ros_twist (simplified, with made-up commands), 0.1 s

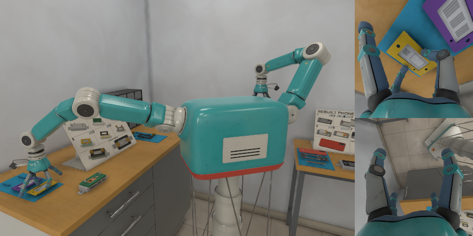R 318 -345 263, 0 0 -100, 0 100 0, 126, tips 0 -73 123, 72 0 123, 0 72 123, -72 0 123. L 105 816 27, -1 0 -100, 58 81 0, 42, tips 0 28 123, 90 0 114, 0 -27 123, -90 0 114. Base. Camera -835 432 536, 94 -22 -26, -23 -97 -2

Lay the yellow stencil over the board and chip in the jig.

right_twist: {linear: {x: 0.000, y: 0.000, z: 0.000}, angular: {x: 0.00, y: 0.00, z: 0.00}}
right_gripper: {position: 0.126}
right_thumb: {thumb_x: 0.000, thumb_y: 0.000, thumb_z: 0.000}
right_index: {index_x: 0.000, index_y: 0.000, index_z: 0.000}
right_middle: {middle_x: 0.000, middle_y: 0.000, middle_z: 0.000}
right_ring: {ring_x: 0.000, ring_y: 0.000, ring_z: 0.000}
left_twist: {linear: {x: -0.004, y: -0.003, z: 0.086}, angular: {x: 0.00, y: 0.00, z: 0.00}}
left_gripper: {position: 0.027}
left_thumb: {thumb_x: 0.000, thumb_y: -0.012, thumb_z: -0.008}
left_index: {index_x: -0.030, index_y: 0.000, index_z: 0.018}
left_middle: {middle_x: 0.000, middle_y: 0.014, middle_z: -0.009}
left_ring: {ring_x: 0.027, ring_y: 0.000, ring_z: 0.014}
cmd_vel: {linear: {x: 0.000, y: 0.000}, angular: {z: 0.00}}
